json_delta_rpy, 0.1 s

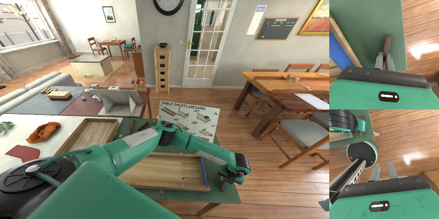R 384 -358 340, 0 1 -100, 40 -92 -1, 24. L 474 -175 23, -1 0 -100, -4 -100 0, 9. Base. Head 26 40. Camera 131 33 739, 69 33 -65, 43 -90 0

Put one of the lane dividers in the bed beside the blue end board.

{"left": {"position": {"x": -0.3, "y": 0.7, "z": 8.9}, "rotation": {"roll": 0.0, "pitch": 0.0, "yaw": -0.8}, "grip": 0.00}}
